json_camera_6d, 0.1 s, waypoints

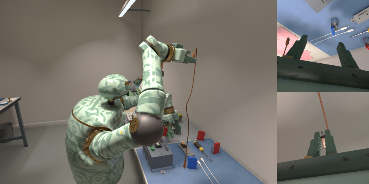R 224 -134 687, 85 9 51, -48 -24 84, 11. L 218 238 948, 30 95 -1, 66 -20 73, 70. Base. Camera 730, -1 -96 -28
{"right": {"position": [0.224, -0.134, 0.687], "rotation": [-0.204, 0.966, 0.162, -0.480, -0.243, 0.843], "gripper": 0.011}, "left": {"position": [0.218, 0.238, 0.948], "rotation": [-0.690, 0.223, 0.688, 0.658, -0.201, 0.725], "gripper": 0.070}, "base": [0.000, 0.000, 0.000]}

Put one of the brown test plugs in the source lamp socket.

{"right": {"position": [0.237, -0.145, 0.689], "rotation": [-0.161, 0.970, 0.185, -0.480, -0.240, 0.844], "gripper": 0.000}, "left": {"position": [0.239, 0.250, 0.913], "rotation": [-0.552, 0.255, 0.794, 0.777, -0.188, 0.600], "gripper": 0.070}, "base": [0.000, -0.001, -0.001]}
